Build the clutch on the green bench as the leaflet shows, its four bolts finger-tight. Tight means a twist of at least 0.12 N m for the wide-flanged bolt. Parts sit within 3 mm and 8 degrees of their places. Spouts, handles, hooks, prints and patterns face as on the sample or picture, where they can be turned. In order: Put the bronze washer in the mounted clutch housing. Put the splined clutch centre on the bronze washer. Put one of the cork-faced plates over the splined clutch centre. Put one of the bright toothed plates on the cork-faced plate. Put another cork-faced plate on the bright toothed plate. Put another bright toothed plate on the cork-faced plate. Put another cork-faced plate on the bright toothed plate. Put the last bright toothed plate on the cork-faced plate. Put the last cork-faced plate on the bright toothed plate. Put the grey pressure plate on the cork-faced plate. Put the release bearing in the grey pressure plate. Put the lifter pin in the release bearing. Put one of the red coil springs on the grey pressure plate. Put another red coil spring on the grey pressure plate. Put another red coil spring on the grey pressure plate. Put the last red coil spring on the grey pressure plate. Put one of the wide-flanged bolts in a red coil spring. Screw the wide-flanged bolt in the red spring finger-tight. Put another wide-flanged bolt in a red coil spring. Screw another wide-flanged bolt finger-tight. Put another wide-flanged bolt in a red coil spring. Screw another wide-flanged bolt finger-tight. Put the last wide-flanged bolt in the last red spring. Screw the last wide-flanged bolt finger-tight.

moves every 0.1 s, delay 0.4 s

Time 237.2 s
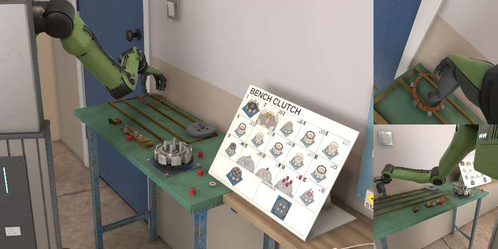C524 R465702808508599509567488573060t515510624i521584625m504584625r488585622e442661711

R491502495500497500500
R490502494
R491502495500498500500t500498500
R493500497
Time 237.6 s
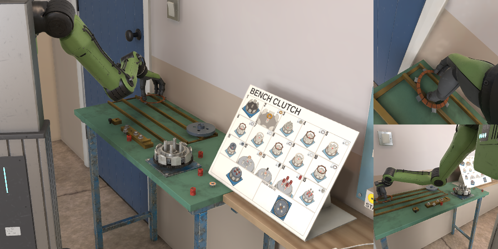C524 R463706807508599509565488575059t515510624i521584625m504584625r488585622e441663710

R497495498500500500500
R501490500500502500500
R504487502500503500500
R504487502500503500500
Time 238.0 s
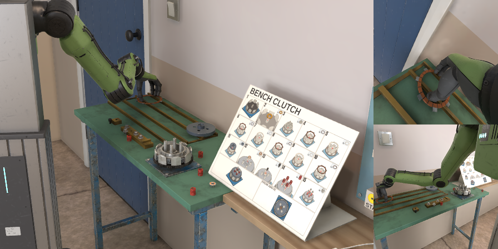C524 R460707805508599509562488577060t515510624i521584625m504584625r488585622e441664707

R502492501500502500500
R501497500
R500499500
hold
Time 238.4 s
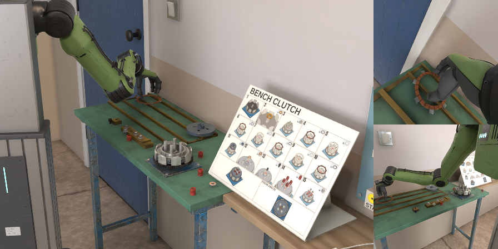C524 R460703805508599509564488576060t515509624i521584625m504584625r488585622e441664707

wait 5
R499497500499502501500t500492500i500508500m500508500r500508500
R499495499499504502500t500484500i500516500m500517500r500516500
R499499497497508504500t500478498i500522497m500523498r500523498
R500506496496511506500t501480494i500522493m500521495r500519496
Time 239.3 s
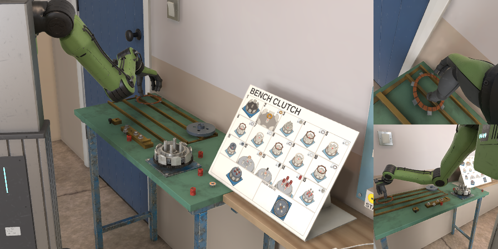C524 R461702805508599509565488575060t515509624i521584625m504584625r488585622e442663708

R500509497496511506500t500486494i500514494m500514495r500514495
R500508498496509505500
R500504498t502496498r500504498
R500501499499502501500
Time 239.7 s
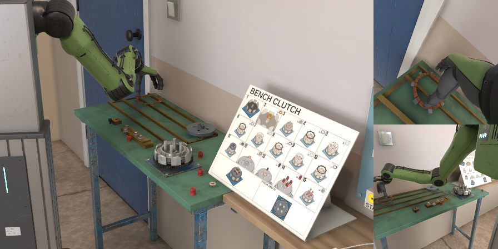C524 R460701804504600506572493569096t515489623i521604624m504605624r487605621e441663710

Rt501499500
Rt498500500
R500501500
R500505499500499500500
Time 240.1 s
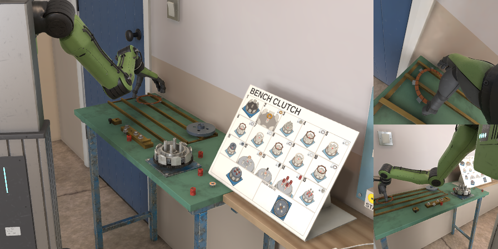C524 R460704803499600501579500562096t516479618i521615619m504615620r487615617e439662713

R500509498
R501512498500498500500
R501514499500497500500
R500513500
R500509500500498500500
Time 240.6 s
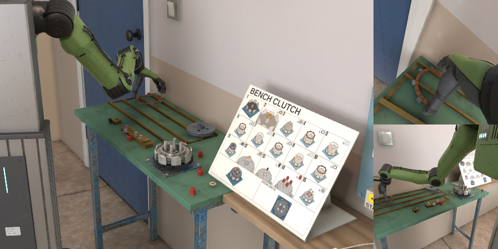C524 R460705803499600501579500561096t515479618i521615619m504615620r487616616e439662713

R500504500
hold
hold
hold
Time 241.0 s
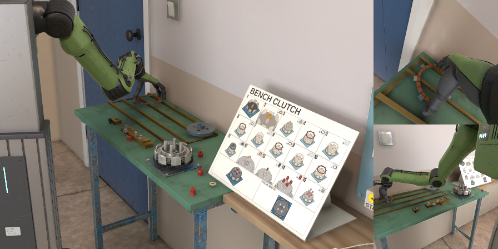C524 R460710803499600501577501564096t515479618i521615619m504615620r487616616e438663712

Rt500502501
Rt500505503
Rt500504502
Rt501505502
Rt501505502
Rt500505502
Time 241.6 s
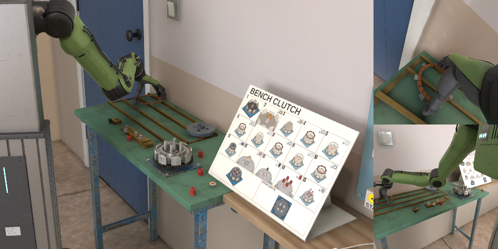C524 R460711803499600501576500565096t515479618i521615619m504615620r487616616e438663712

Rt500505502
Rt500507502
Rt500507502
Rt499507502
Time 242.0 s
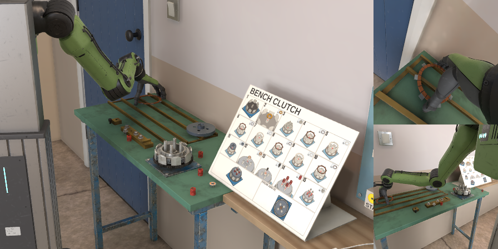C524 R460711803499600501576500565096t516485621i521615619m504615620r487616616e438663712

Rt499507502
Rt499507502
Rt500507501i500499501m500499501r500499501
Ri501497502m500497501r499497501
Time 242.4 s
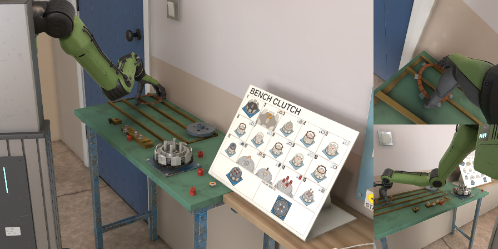C524 R460711803499600501576500565096t516491623i521615619m504615620r487617616e438663712

Rt500505501i500496502r500496502
Rm499497501
Rt500504501i500497501m499497501r501497501
Ri500498500r501498500
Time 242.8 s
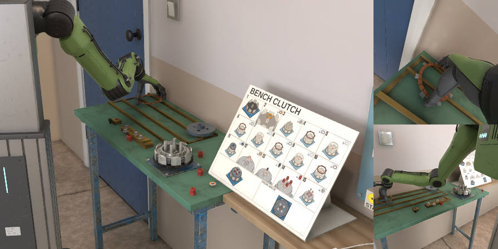C524 R460711803499600501576500565096t515494624i521616619m504615621r487618616e438663712

Ri500499500
Rt499505501
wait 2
R500499500
R500497500500501500500
R500493500
R500490500501502500500
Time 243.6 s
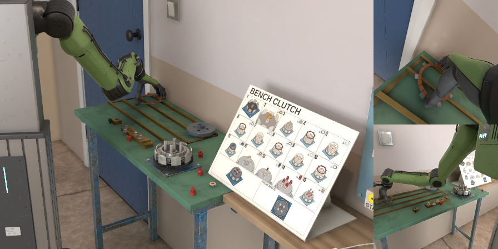C524 R460711803499600501576500565096t515492624i522615619m503612622r487617616e438663712

R500489500
R500491499500502500500
R500494500
hold
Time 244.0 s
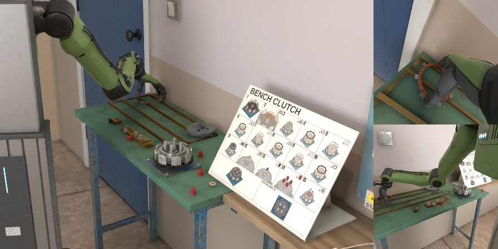C524 R460709803499600501577500564096t515492624i522615619m503612622r487617616e438663712

hold
hold
R500497500
R500493500500501500500
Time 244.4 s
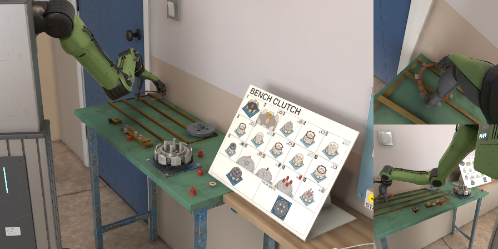C524 R460706803499600501579500562096t515492624i522615619m503612622r487617616e439663712

R500488500500502500500
R498484499500503500500
R493477497
R486471495500501500500
R474472491500497500500
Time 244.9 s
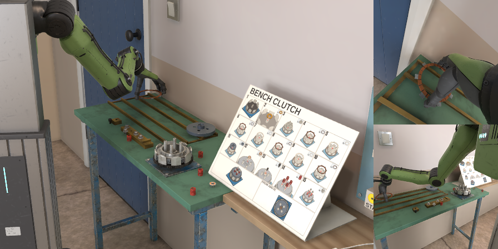C524 R460704803499600501579500561096t515492624i522615619m503612622r487617616e439662712

R463478487500492500500
R457486484499488500500
R456493484499485501500
R456498484500484501500
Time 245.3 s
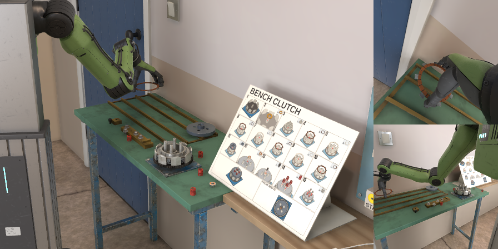C524 R456694801499600502581500559096t515492624i522615619m503612622r487617616e440662713

R457500485500483501500
R458500486500483501500
R459500486499483501500
R460501486499483500500
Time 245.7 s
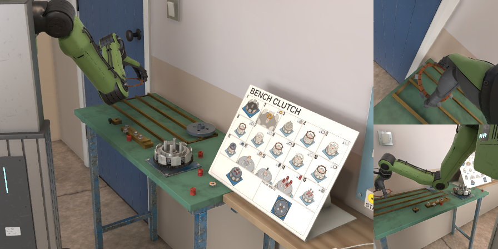C524 R439689795499600501568500573096t515492624i522615619m503612622r487617616e436666708

R461501487500483501500
R464500487500485501500
R468500489500487501500
R477501492500490500500
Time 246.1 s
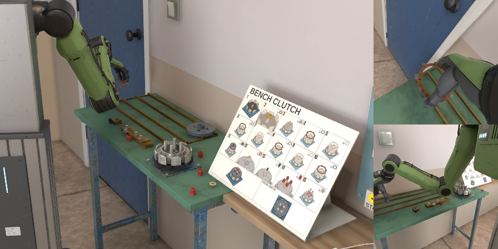C524 R422689788498600500548501588096t515492624i522615619m503612622r487617616e428672702

R485501495500493500500
R492500498
hold
hold
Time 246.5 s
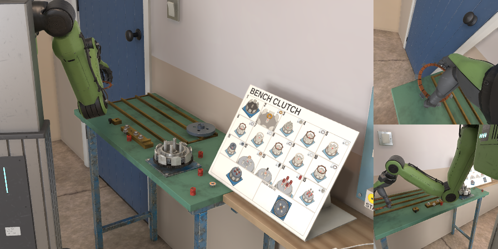C524 R408689783497600500529500596096t515492624i522615619m503612622r487617616e419676697

hold
B500500499
B500500493
B499500484
B499500473
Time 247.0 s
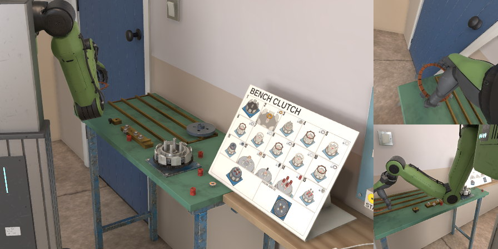C524 R405689782497600500524501597096t515492624i522615619m503612622r487617616e416677696

R501499499 B498500465
B498500457
B498500450
B498500442
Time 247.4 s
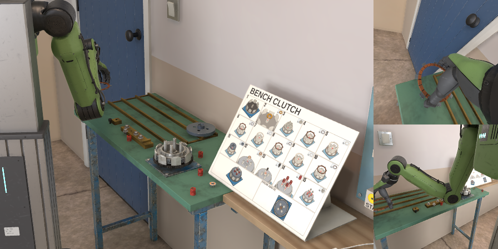C524 R409689781497600500527501596096t515492624i522615619m503612622r487617616e416677695

R501500500 B497500436
B497500431
B496500426
R500500499 B496500422
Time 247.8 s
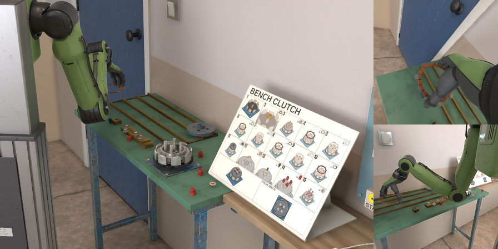C524 R425689772498600501540500592096t515492624i522615619m503612622r487617616e421677687

B496500419
B497500417
B496500415
B496500414
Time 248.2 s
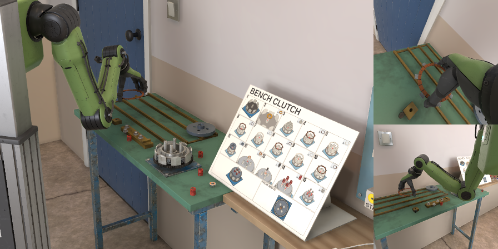C524 R448689755498600501558501581096t515492624i522615619m503612622r487617616e426677673

B496500415
B496500417
B496500420
B497500423
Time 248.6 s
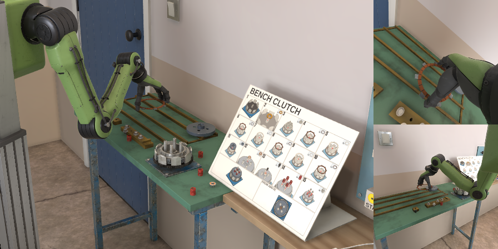C524 R469689728498600501576501565096t515492624i522615619m503612622r487617616e427677655

B497500428
B497500433
B497500439
B497500446
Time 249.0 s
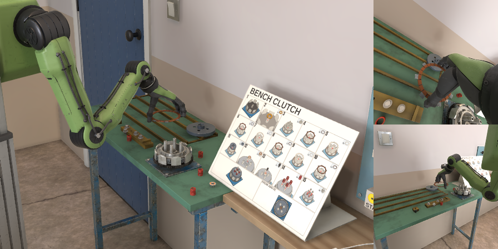C524 R483689698499600502589500545096t515492624i522615619m503612622r487617616e424677636

R500500501 B498500454
B498500461
B499500469
B499500478
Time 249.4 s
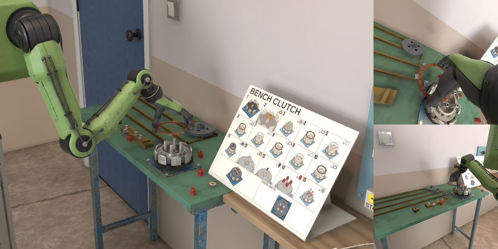C524 R488689673499600502596500527096t515492624i522615619m503612622r487617616e419677623

B499500487
R500499501
R500499501
hold
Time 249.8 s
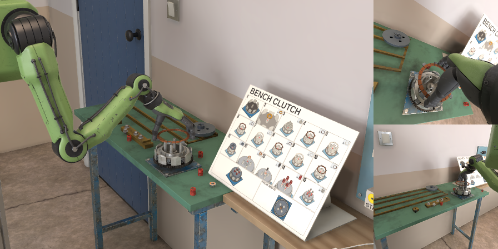C524 R489689658499600502599500516096t515492624i522615619m503612622r487617616e415677615

hold
hold
R500503501
R501506502500499501500
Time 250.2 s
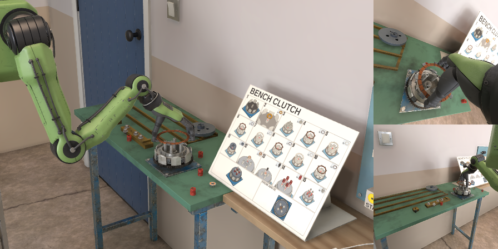C524 R489689656499600502599500515096t515492624i522615619m503612622r487617616e414677614

R501509503
R501510503500499501500
R500511501
R500509500500499500500
R499508500
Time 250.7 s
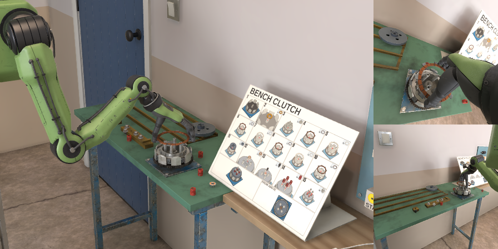C524 R489690657498600502599501515096t515492624i522615619m503612622r487617616e413677614

R499507500500499500500
hold
hold
hold
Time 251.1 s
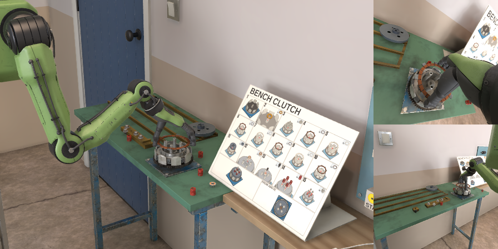C524 R490694658498600502599502517096t515492624i522615619m503612622r487617616e412677614

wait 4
Rt498494498i501501499m500503499r499503499
Rt498493498i502501499m501503499r498503499
Rt498493498m501503499r498503499
Ri501503499m501503499r499503499
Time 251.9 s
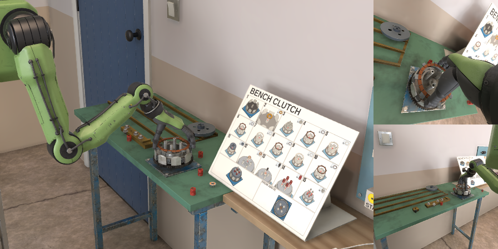C524 R489696657498600502598502517096t515492624i522615619m503612622r487617616e411678614

Rt500499500i500503499m500503499r500503498
Rt501501501i500503499m500503499r500503498
Ri500503498m500503499r500502499
Rt500499500
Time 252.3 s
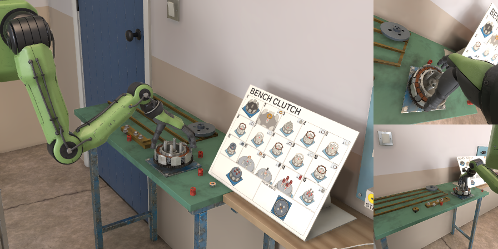C524 R489696657498600502598502517096t513485622i524616618m504616620r485621614e411678614

Ri500503498
Ri500503498
hold
hold
R500496500
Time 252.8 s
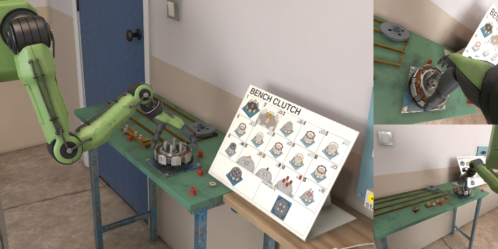C524 R489696657498600502598502517096t514485622i524620616m504620619r485624613e411678614

R500491500
R500484500499499499500
R499479500498498498500
R499482500
R499488500499499499500t500501500
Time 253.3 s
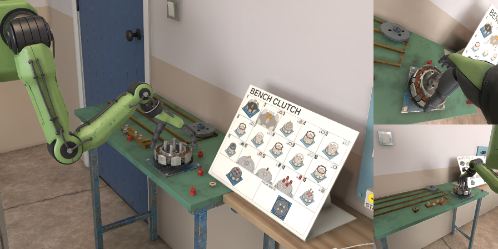C524 R489695657498600502598502517096t513484621i524623614m504620619r485624613e411677614

R500494500
hold
Rt503500500
R500500500
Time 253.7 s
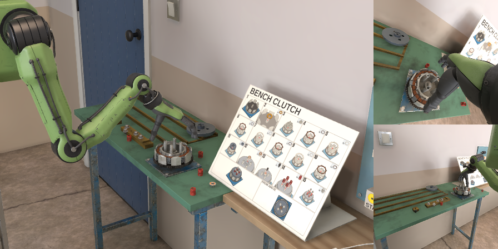C524 R489688657500600500598500519096t513484621i524623614m504620619r485624613e414677615

hold
Ri498497502m500493502r500499501
Rt500501501i495492506m500465501r500481505
Rt499502501i493487508m501439483r503435496
Rt499503501i494485507m502438463r504422466
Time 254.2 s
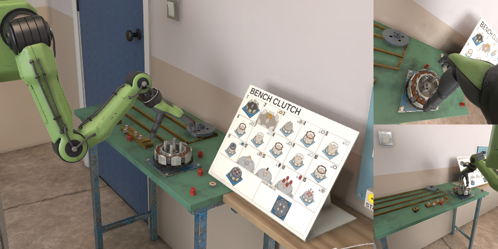C524 R489687657500600500598500520096t516485621i524623614m504620619r485624613e415677615

Rm502462458r504446448
Rm501486473
hold
Rm500500496r500500496
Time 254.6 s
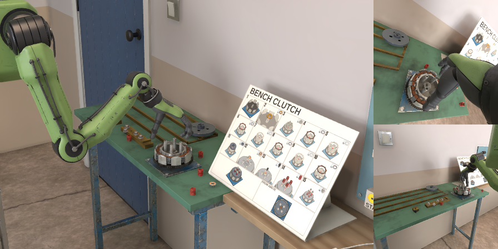C524 R489687657500600500598500520090t515486622i517613621m505568611r487575616e415677615

hold
B500500501
B501500508
B502500522
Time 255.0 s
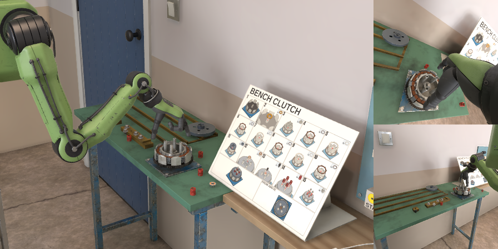C524 R489687657500600500598500520072t515488623i515606623m506544575r490540567e415677615

R500500501 B504500538
R500500502 B505500551
B506500561
R500500501500499500500 B507500569
B507501574
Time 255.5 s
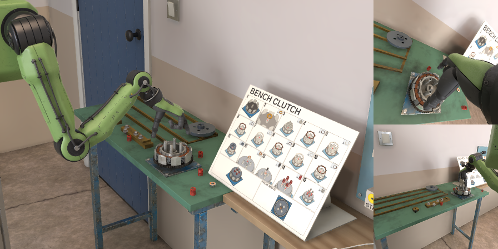C524 R489687663500600500597500523072t515488623i515606623m506544574r490541566e416677617

R500500501 B507501576
B507501574
B507500568
R500500500500500500500 B506500560
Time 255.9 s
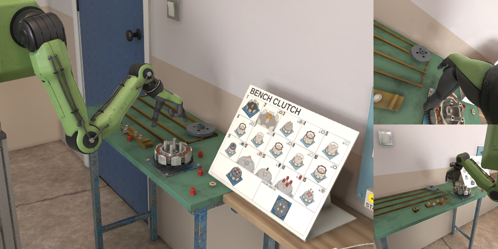C524 R487687689500600500591500541072t515488623i515606623m506544574r490541566e423677629

R500500499 B505500550
B504500537
B502500522
R500500499
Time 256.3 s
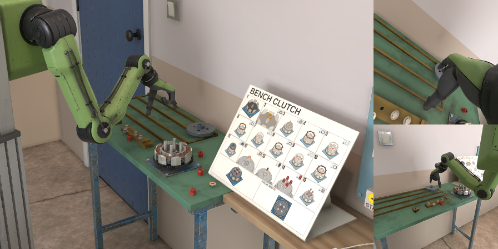C524 R479687717500600500580500560072t515488623i515606623m506544574r490541566e428677646

hold
hold
hold
R500500500
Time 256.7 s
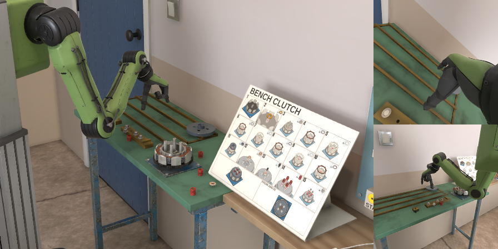C524 R473687729500600500574500567072t515488623i515606623m506544574r490541566e430677655

hold
hold
hold
hold
